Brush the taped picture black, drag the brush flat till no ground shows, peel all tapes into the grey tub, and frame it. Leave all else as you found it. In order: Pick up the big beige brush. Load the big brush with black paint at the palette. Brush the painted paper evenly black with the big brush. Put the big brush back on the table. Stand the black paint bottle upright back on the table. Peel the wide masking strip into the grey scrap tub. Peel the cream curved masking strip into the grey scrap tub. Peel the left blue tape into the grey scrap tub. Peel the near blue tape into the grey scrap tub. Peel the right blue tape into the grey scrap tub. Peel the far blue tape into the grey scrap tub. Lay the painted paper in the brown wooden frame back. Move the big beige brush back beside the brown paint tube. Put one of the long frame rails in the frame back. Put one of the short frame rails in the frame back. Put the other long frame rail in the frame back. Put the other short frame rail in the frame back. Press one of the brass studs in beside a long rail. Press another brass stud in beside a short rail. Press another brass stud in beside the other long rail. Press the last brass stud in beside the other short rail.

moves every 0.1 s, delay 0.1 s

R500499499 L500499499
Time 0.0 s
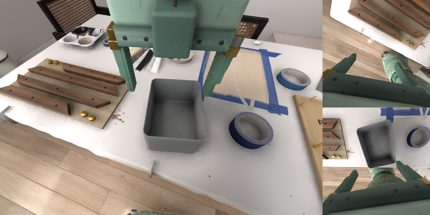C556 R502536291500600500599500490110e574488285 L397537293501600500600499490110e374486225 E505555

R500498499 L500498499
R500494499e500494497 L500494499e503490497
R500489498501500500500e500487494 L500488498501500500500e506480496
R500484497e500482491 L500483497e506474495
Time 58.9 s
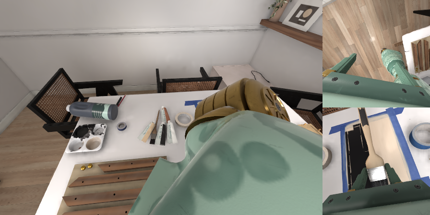C546 R596637356496582557600498509050e583583255 L379542176500600501548499588110e438479134 E438545

R498500512e501505512
R499499514
R498499523
R497500532
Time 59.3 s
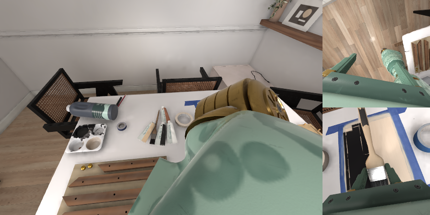C545 R595639362497582556600498509050e583585260 L379542176500600501548499588110e438479134 E438545

R496500536
R496499537
R497499537
R497499536
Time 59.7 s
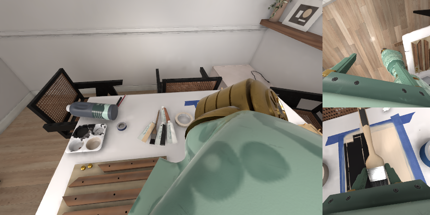C546 R594639377496583556600498509050e586587275 L379542176500600501548499588110e438479134 E438545

R496499535
R496499536
R496499536
R497499536
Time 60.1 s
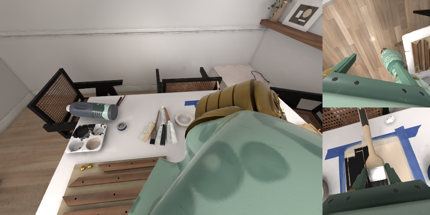C545 R592639394497583556600498509050e586587291 L379542176500600501548499588110e438479134 E438545

R497499536
R496499533
R498499520
R500499506
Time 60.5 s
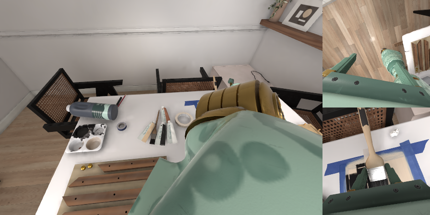C546 R591639410497582556600498509050e583585308 L379542176500600501548499588110e438479134 E438545

hold
hold
hold
hold
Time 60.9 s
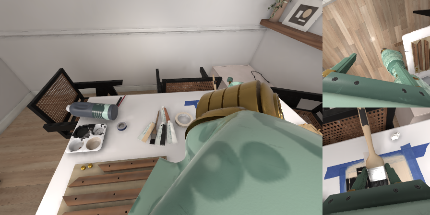C545 R591639411497582557600498509050e583585308 L379542176500600501548499588110e438479134 E438545

R498500516
R496500531
R496500537
R497500537
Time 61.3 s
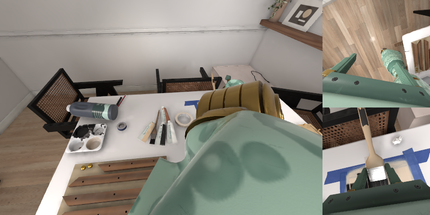C545 R590639418497582556600498509050e581584316 L379542176500600501548499588110e438479135 E438545

R496499537
R496499534
R498499521500501500500
hold
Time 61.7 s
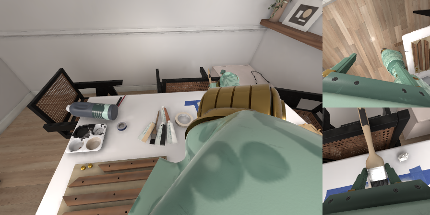C546 R588639435497583556600498509050e570576337 L379542176500600501548499588110e438479134 E438545

R501499500
hold
hold
R500486497502500500500
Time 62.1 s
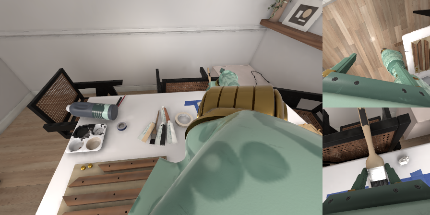C545 R588639435497583556600498508050e570576337 L379542176500600501548499588110e438479134 E438545

R501471495503500501500
R502465493503499501500
R501468494503499500500
R500481497502500500500
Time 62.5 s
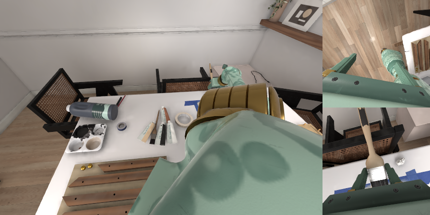C545 R588629433496581559600498508050e577576331 L379542176500600501548499588110e438479134 E438545

hold
hold
hold
hold
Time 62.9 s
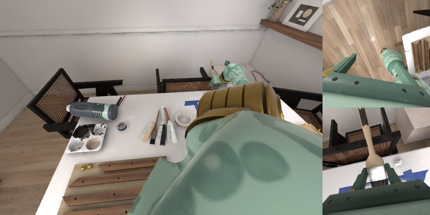C546 R589624433496580560600498508050e579576328 L379542176500600501548499588110e438479134 E438545

hold
R499499500
hold
hold
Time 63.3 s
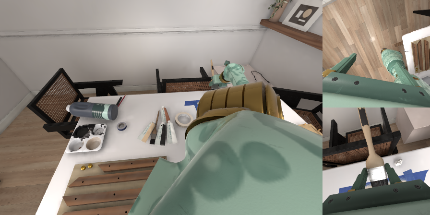C546 R588624433496580560600498508050e579576328 L379542176500600501548499588110e438479134 E438545

hold
R479497492501499501500
R458494483502497501500
R451493480503496501500
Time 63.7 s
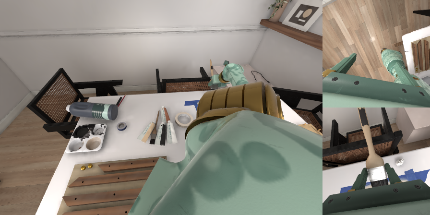C546 R584624431496579561600499509050e579578326 L379542176500600501548499588110e438479134 E438545

R450494480502496501500
R451495480502496501500
R450495480502496501500e493516486
R450494479502496501500
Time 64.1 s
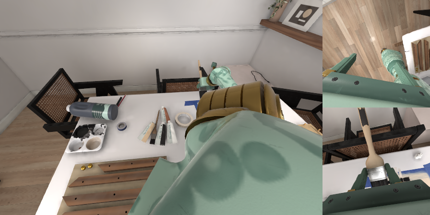C546 R563621423492577564599499514050e580584317 L379542176500600501548499588110e438479134 E438545

R450494479502496501500
R450495480501496501500
R450496480501496501500
R451496480501496501500
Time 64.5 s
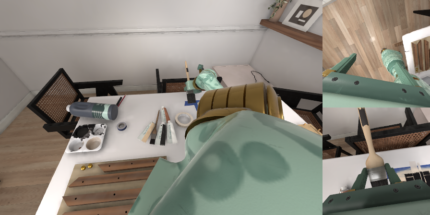C545 R541619414488575565598499519050e576590313 L379542176500600501548499588110e438479134 E438545

R451495479501496501500
R451495479501496501500
R451496480502496501500
R450496480502496501500
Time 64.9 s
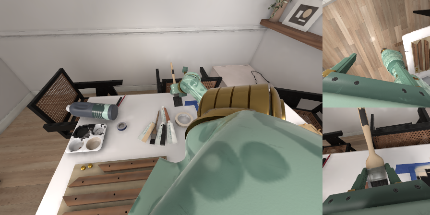C545 R519617405483573566597500525050e570595312 L379542176500600501548499588110e438479134 E438545

R450496480501496501500
R451496480501496501500
R451496481502497501500
R451497481502497501500
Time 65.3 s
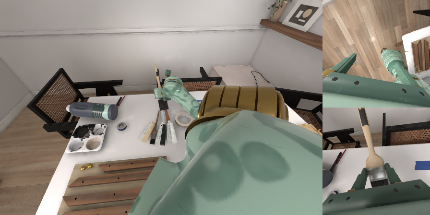C546 R497615396479571567595500530050e559601314 L379542176500600501548499588110e438479134 E438545

R451497481501496501500
R451497481502496501500
R450498481502496501500
R450498481502496501500
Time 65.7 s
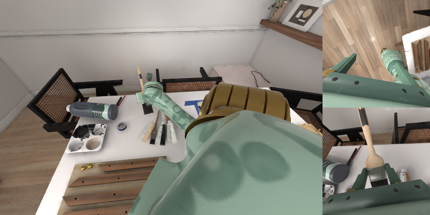C546 R475614388475569568594500534050e544605315 L379542176500600501548499588110e438479134 E438545

R451498482502497501500
R451498482503497502500
R450499482503496502500e469499500
R450499483503496502500e469497501
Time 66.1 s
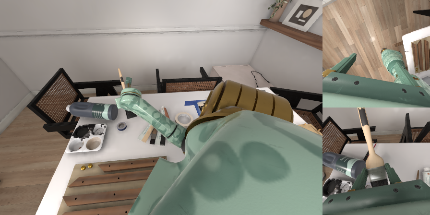C546 R452614380470566569592501539050e528608313 L379542176500600501548499588110e438479134 E438545

R451499484503497502500e468497499
R450500484504497502500e467495498
R450501485504497502500e468493498
R450501485504497502500e467491499
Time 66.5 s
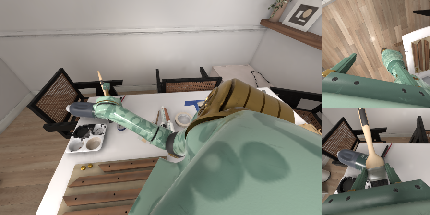C546 R430614373466561571590500543050e513606313 L379542176500600501548499588110e438479134 E438545

R450501486505497503500
R449501487505497503500
R449502487505497503500
R449503488506498503500
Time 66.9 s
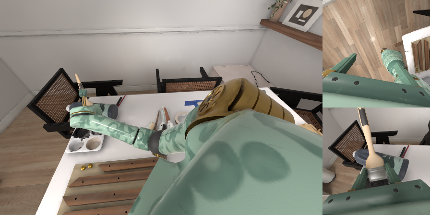C546 R407614367461555574588500547050e497601312 L379542176500600501548499588110e438479134 E438545

R453505490506498503500
R472511494
R492519498
R501526500
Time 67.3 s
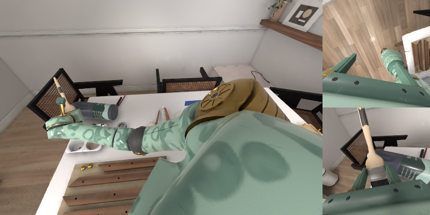C545 R388617363457547577587499549050e483593310 L379542176500600501548499588110e438479134 E438545

R502529500500500500500e500499502
R502518500
hold
R501501500
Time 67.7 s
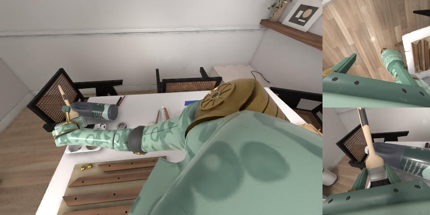C546 R388627363457547577587499549050e483593310 L379542176500600501548499588110e438479134 E438545

hold
hold
hold
hold
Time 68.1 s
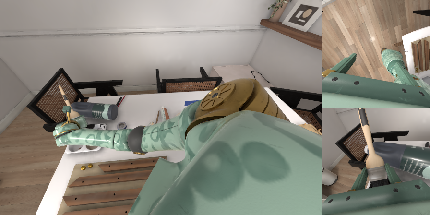C545 R388627363457547577587499549050e483593310 L379542176500600501548499588110e438479134 E438545

hold
R500476500
R504457500
R522464505498499500500
